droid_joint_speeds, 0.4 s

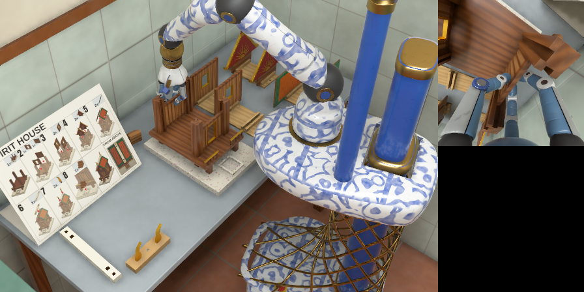R joints -23 41 -32 104 30 43 -7, 531 -10 167, 2 0 -100, 95 -30 2, 13, tips 0 -8 147, 14 11 148, -13 11 148. Torso joints 574. Base. Camera -162 1260 1408, 27 -65 -71, -92 -39 0

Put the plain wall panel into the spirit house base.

[-0.01, -0.02, -0.01, -0.01, -0.01, 0.02, 0.01, 0.86, 0.000, -0.020, 0.003, 0.013, 0.010, 0.001, -0.014, 0.010, 0.001, 0.000, 0.000, 0.000, 0.000]
